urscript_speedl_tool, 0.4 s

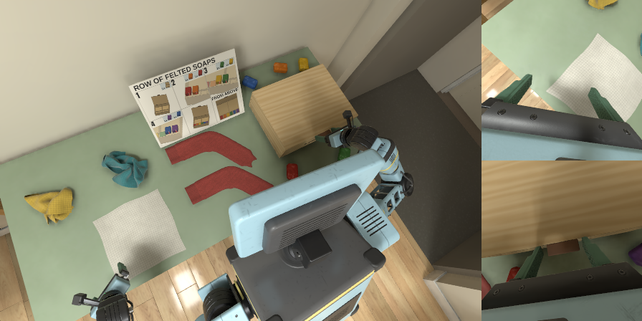R 459 926 423, -23 87 44, 88 0 47, 76. L -340 931 -140, -43 86 26, 51 0 86, 110. Base. Camera 1868, 10 95 30, 99 -10 0

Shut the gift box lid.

speedl(in_tool([0.043, -0.001, -0.083, -0.01, -0.10, 0.07]), a=5) # right
rq_move(79) # right
speedl(in_tool([0.000, 0.000, 0.000, 0.00, 0.00, 0.00]), a=5) # left
rq_move(0) # left
set_base([0.000, 0.000, 0.000])
